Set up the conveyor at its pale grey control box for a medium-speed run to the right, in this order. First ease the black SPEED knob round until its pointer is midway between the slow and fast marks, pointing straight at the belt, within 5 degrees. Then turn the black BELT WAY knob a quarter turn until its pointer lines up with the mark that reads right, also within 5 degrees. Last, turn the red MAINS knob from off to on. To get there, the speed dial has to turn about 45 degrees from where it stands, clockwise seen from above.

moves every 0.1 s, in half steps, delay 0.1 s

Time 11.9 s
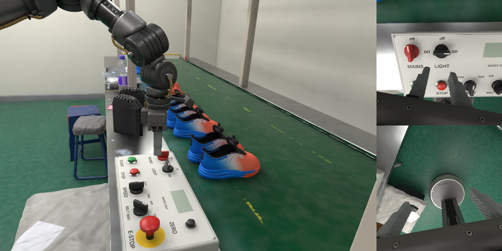C522 R422518264500600500454500411110e351441247 L482586415500600499510499400036e428481420

L507540574502474501500
L505542551500478500500
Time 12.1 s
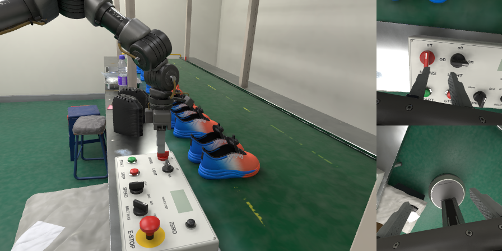C522 R422518264500600500454500411110e351441247 L483590424500600500519500402036e428485423

L504540532501482498500
L502534515501488498500
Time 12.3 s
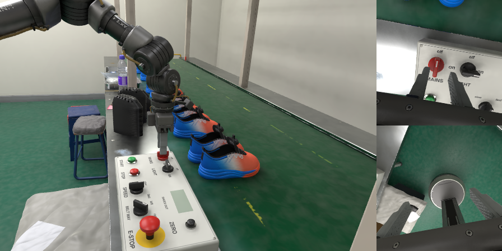C522 R422518264500600500454500411110e351441247 L483595429500600499528499404036e429491426

L501520504
L500510500500498500500
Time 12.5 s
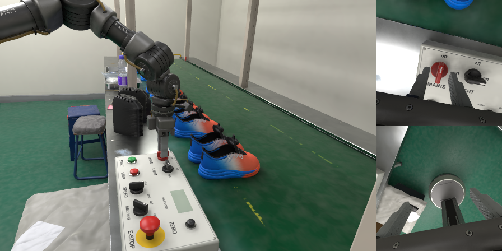C522 R422518264500600500454500411110e351441247 L484597430500600499530499405036e429492426

hold
hold
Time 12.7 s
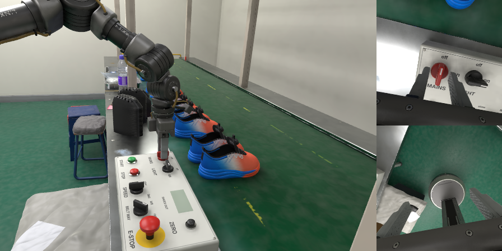C522 R422518264500600500454500411110e351441247 L484598430500600499530500405036e430493426

L500498500500500500464
hold
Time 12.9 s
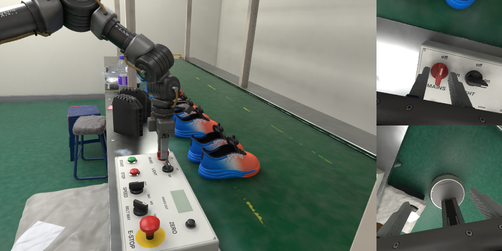C522 R422518264500600500454500411110e351441247 L484598430500600499530499405036e430493426

hold
hold
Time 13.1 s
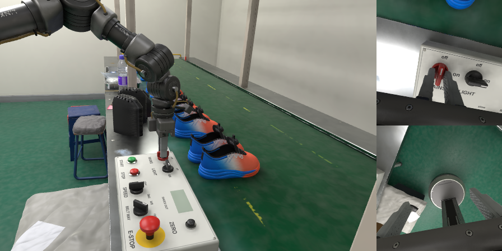C522 R422518264500600500454500411110e351441247 L484598430500600499530499405009e430493426

hold
hold
L498500499500512500500
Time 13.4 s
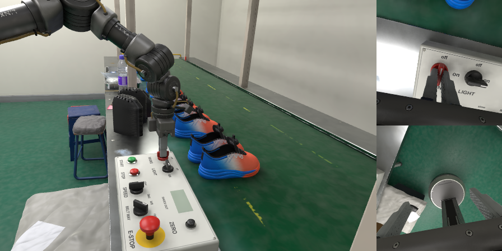C522 R422518264500600500454500411110e351441247 L484598430500600500530500405009e430493426

L498500499500534500500
L498500499500564500500
